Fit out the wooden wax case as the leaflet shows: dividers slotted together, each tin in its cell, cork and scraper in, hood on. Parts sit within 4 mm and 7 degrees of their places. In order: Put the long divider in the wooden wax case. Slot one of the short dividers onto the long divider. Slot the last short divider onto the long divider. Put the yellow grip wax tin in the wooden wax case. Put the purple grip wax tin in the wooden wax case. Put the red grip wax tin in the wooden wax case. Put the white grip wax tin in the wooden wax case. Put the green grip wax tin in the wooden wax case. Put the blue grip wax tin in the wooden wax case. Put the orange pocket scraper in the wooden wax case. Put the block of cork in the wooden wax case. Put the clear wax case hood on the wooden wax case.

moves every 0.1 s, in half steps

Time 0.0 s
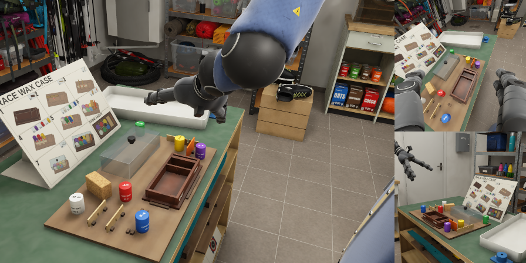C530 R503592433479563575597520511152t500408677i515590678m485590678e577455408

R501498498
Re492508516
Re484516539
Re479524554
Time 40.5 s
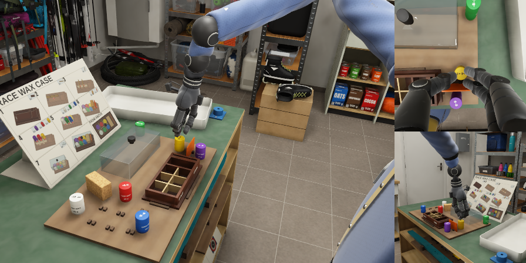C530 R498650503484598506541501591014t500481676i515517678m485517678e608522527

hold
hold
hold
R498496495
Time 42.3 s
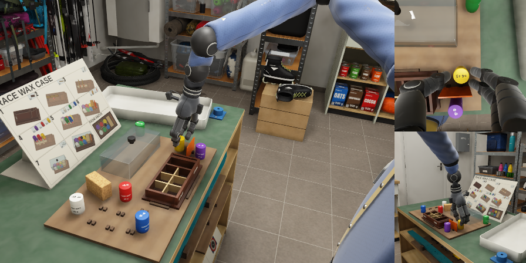C530 R498658503484598506541501591041t500467676i515531678m485531678e606527528

hold
hold
R501496498
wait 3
R499496497t500504500i500496500m500495500
R496496498
R496496498503500499500t500504500i500496500m500495500
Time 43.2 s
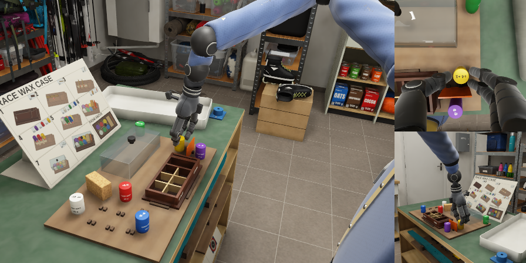C530 R498657503484598506541501591036t500470676i515529678m485528678e606527528

Rt500504500i500496500m500495500
R501496498t500504500i500496500m500495500
R501494498t500504500i500496500m500495500
R501478498t500499500i500496500m500499500e505490498
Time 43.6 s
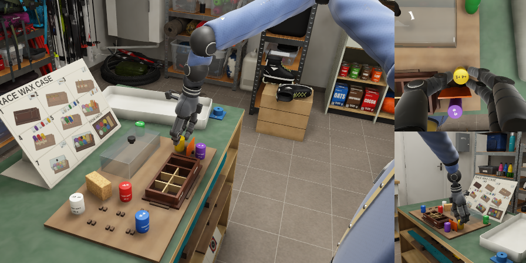C530 R498657503484598507541500591029t500473677i515525678m485524679e605527528

R500458491t500502499i500499499m500498499e507478494
R497440470t500507498i500496499m500495498e501472489
R494436446500502500500t500512496i500494498m500492497e491466482
R490446427i500493498
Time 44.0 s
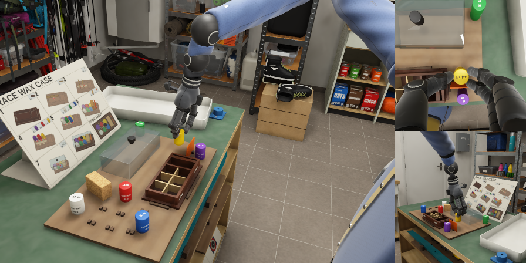C530 R497647498484598507542500591027t500474676i515524678m485523678e605520525

R486460412501502498500t500510497m500492498
R485476405i500492498m500491497
R486486403499502497500t500510497
R487496401e443490471
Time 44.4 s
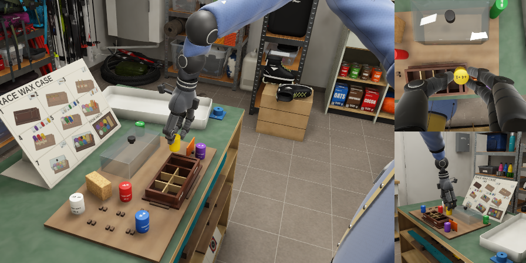C530 R494641477485599508543500590026t500475676i515524678m485523678e596515519

R486502403498502499500
R489512420500502500500
R493520439
R497516465
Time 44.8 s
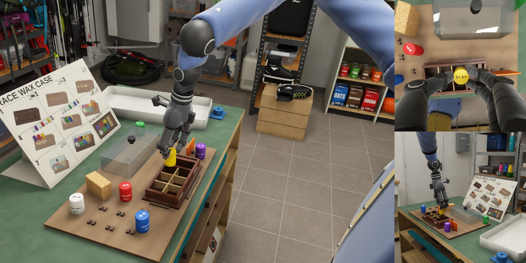C530 R492644463485599508544499590026t500475676i515524678m485523678e584514514

hold
hold
hold
R500508496
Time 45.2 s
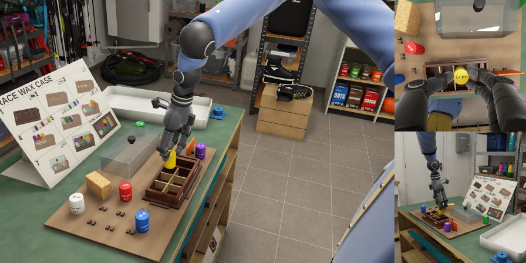C530 R492645461485599508544500590026t500475676i515524678m485523678e583515513

R500518496502500501500
R499524497
R501522498
R501526498
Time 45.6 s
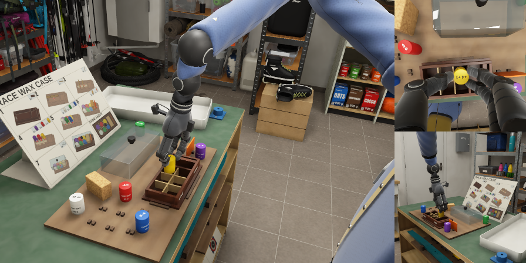C530 R492650461485598508544499590026t500475676i515524678m485523678e581518514

R501528498e488518501
R501522498
R502514496
R502506496
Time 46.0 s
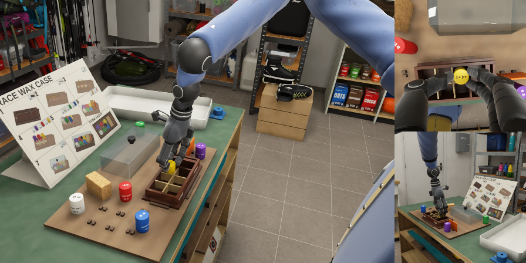C530 R492655461485598508544499590026t500475676i515524678m485523678e579521514

hold
hold
hold
Rt500505499i500496499m500496499
R499496497t500501500i500499500m500499500
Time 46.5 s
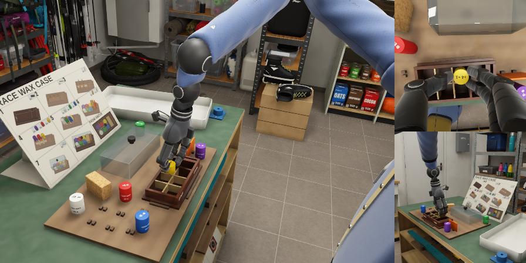C530 R492655461485598508544499590027t500474676i515524678m485523678e579521514

Rt500499500i500502500m500502500
Rt500497500i500503500m500503500
Rt500496500i500504500m500504500
R502494496t500494500i500506500m500507500
R502478496502502501500t500496500m500505500
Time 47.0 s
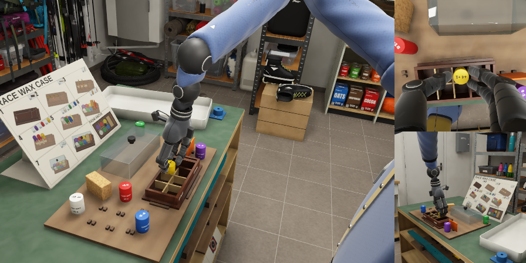C530 R492655461485598508544499590036t500470676i515528678m485528678e579521514

R503462499503500504500
R508462506509500513500
R519470516513500524500
R529480527515500529500
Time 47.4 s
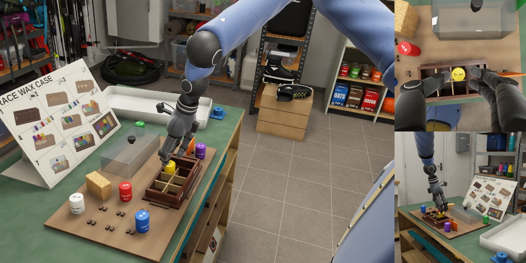C530 R493648463476596514545498589041t500467676i515531678m485531678e585517515

R539484538516498532500e576502536
R550488553513498528500
R560490566511498523500
R564496575504498511500e626532553
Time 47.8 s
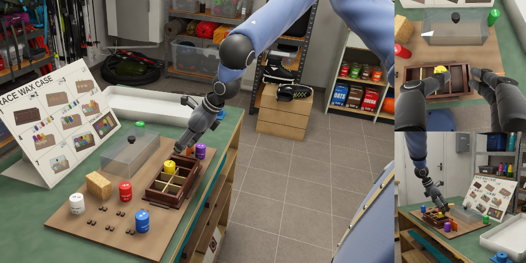C530 R503646475457588522544499590041t500467676i515531678m485531678e605519524

R563502576497498496500
R553506569491498482500
R542510555488498474500
R525510536487500472500
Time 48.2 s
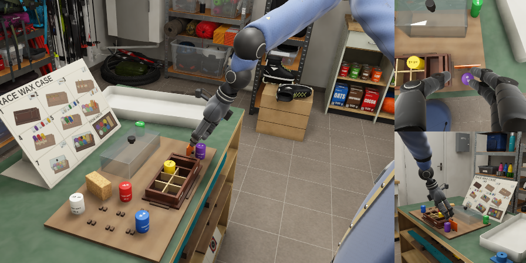C530 R513647488462591518542500591041t500467676i515531678m485531678e624523531

R515512520488500474500e496500500
R506506507492500485500e490500498
hold
hold
